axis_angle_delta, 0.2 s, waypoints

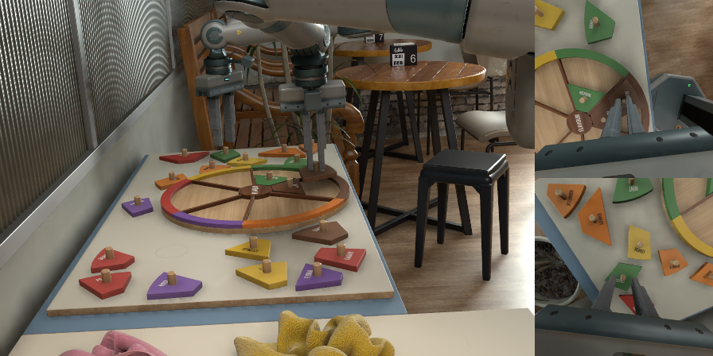R 778 -384 821, 0 1 -100, 34 94 0, 36. L 491 -156 830, -1 -6 -100, -96 -28 3, 12. Base. Camera 192 1117 1198, 29 -91 -29, -96 -29 -6

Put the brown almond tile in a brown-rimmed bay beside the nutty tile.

right position: 0.1 0.1 -0.3
left position: 0.1 0.3 -1.1; rotation: -0.98 0.16 0.09 2.6; gripper: 0.0
base: 0.0 0.0 0.0
